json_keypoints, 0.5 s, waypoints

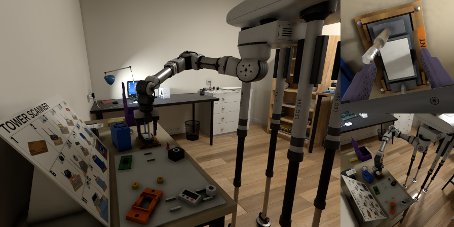R 689 -173 863, 0 -10 -99, -100 3 -1, 64. Base. Camera 862 607 1160, -34 -91 -24, -93 36 -3
{"arm": {"points": [688.7, -160.7, 982.2, 731.1, -174.2, 863.0, 647.1, -171.5, 862.5]}, "base": [0.0, 0.0, 0.000]}

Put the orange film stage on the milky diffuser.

{"arm": {"points": [695.0, -141.6, 1028.1, 736.1, -155.8, 908.6, 652.2, -150.2, 908.7]}, "base": [0.0, 0.1, 0.000]}
